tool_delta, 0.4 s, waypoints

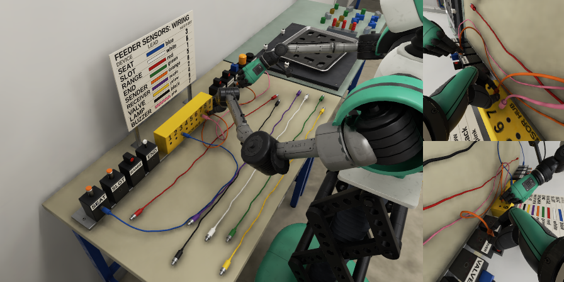R 123 737 1145, -53 70 48, -55 15 -83, 3, tips 15 34 124, 16 58 126, 7 45 63, -10 43 56, -22 42 51. L -4 779 998, -64 72 26, -57 -23 -79, 2, tips 16 -36 124, 17 -60 126, 7 -45 63, -10 -43 56, -22 -42 51. Base. Camera 840, 0 69 73, 100 1 0

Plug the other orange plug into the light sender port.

R500500500500500500497t500509497i501492497m500500500r500500500l501499501 L500500501500500500504t500503500i499497499m500500500r500500500l500500500 B500500500
